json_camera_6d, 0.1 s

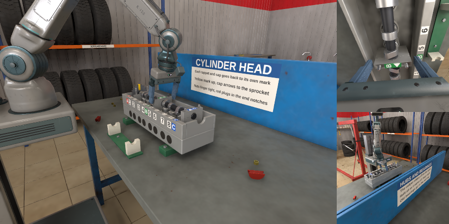R -22 -56 761, -14 85 52, -82 20 -54, 96. Base. Camera 1156, -1 -94 -34
{"arm": {"position": [-0.022, -0.056, 0.761], "rotation": [0.555, 0.496, -0.668, -0.821, 0.196, -0.536], "gripper": 0.096}, "base": [0.000, 0.000, 0.000]}

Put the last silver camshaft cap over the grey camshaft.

{"arm": {"position": [-0.022, -0.062, 0.760], "rotation": [0.554, 0.497, -0.668, -0.821, 0.195, -0.537], "gripper": 0.096}, "base": [0.000, 0.000, 0.000]}
